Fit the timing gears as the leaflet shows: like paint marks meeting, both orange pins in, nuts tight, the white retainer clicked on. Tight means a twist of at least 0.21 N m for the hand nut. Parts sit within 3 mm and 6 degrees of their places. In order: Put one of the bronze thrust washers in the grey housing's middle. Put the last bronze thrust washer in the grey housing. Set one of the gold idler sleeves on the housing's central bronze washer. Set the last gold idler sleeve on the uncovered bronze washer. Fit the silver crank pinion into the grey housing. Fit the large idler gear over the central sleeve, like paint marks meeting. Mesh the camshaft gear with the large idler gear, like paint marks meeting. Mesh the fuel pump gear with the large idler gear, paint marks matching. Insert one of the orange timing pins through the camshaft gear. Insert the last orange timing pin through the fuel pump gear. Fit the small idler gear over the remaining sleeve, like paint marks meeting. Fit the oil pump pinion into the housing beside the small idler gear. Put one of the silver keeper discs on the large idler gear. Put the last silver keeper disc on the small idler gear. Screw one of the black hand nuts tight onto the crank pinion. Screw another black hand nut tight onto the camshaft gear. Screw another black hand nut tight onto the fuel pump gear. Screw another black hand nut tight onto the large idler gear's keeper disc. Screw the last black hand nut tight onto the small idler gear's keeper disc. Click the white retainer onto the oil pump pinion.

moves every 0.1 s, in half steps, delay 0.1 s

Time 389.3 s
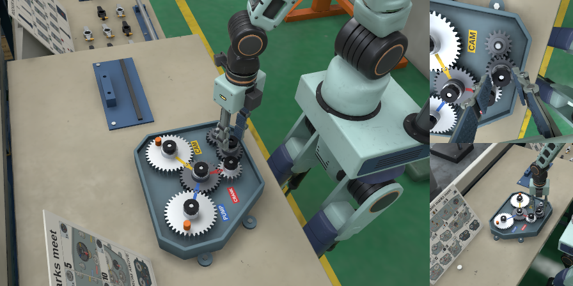C549 R524679410499600500572501570040e570534417

hold
hold
hold
hold
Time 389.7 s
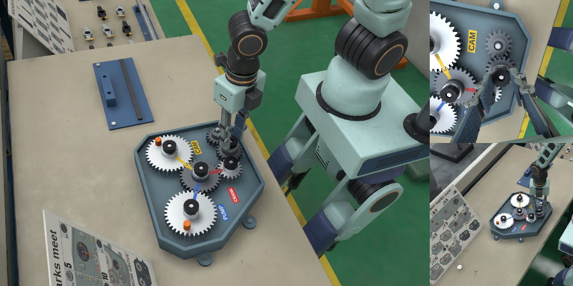C549 R524679410499600500572501570032e570535417

hold
hold
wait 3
R499500498500500500514
R499500498500500500509
